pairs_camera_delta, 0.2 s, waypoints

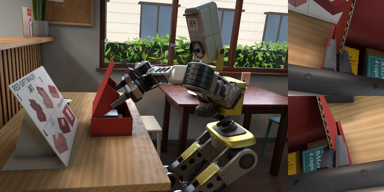R -164 -22 1220, -83 55 4, -10 -22 97, 2. L -125 36 1006, -82 57 -4, -23 -27 93, 2. Base. Camera 424, 5 -97 -25

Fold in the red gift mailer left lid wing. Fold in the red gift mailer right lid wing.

R: position x=+8 y=+13 z=+4 rotation rx=-1.3 ry=-2.1 rz=+7.9 grip=-2 | L: position x=+7 y=+14 z=+5 rotation rx=-1.3 ry=-2.1 rz=+7.9 grip=-2 | base forward=+0 left=+0 turn_left=+0.0
